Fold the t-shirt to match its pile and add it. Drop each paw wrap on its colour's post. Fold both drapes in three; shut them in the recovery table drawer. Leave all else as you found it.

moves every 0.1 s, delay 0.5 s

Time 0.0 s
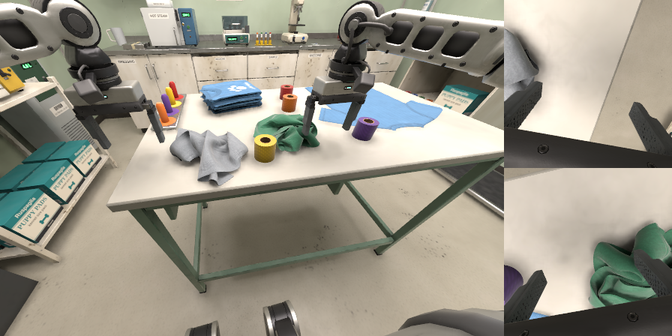C542 R553559351500600500402500479110e602514299 L433558335500600500402500479110e398514273 E488542

hold
E491497
E468491
E436481
E403471
E378464
E365460
E366461
E381465
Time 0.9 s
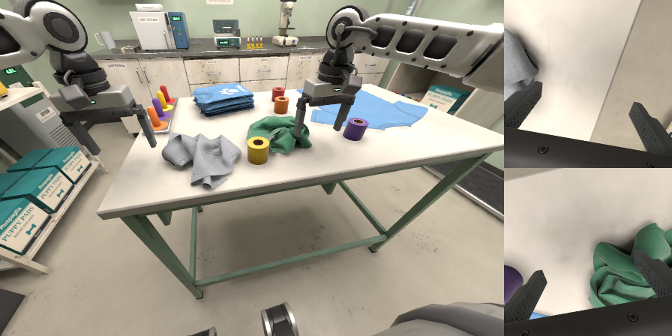C541 R544559354500600500404500472110e597514306 L426558329500600500404500472110e395514265 E483541

E409473
E445484
hold
hold
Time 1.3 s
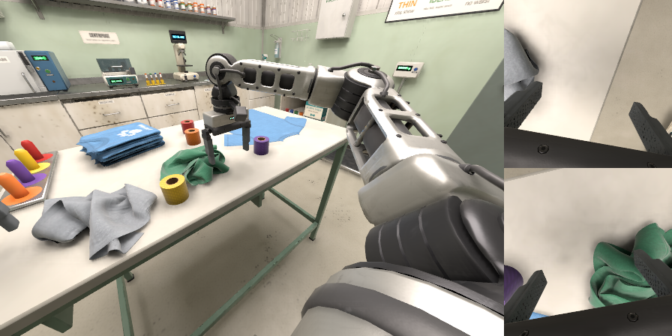C532 R477563357500600500430500428110e546518341 L386562277500600500431500428110e391517206 E454532

hold
hold
hold
hold
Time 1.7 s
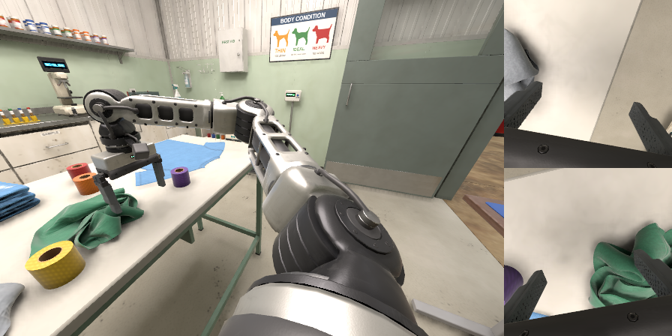C526 R431565338500600500462500408110e501520349 L376564230500600500462500407110e407520166 E432526

E502500
E511500
E529500
E553500
E579500
E604500
E626500
